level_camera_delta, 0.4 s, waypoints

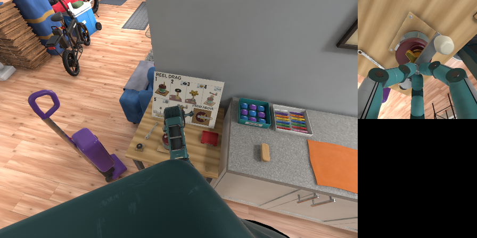R -34 738 455, -10 99 -1, -16 -3 -99, 6, tips 0 -11 153, 10 6 152, -10 6 152. Base. Head 66 54. Camera 897, 0 81 59, 100 0 0

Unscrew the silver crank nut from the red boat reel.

R500499499495541500506t500496500i503501500m498501500 B500500500
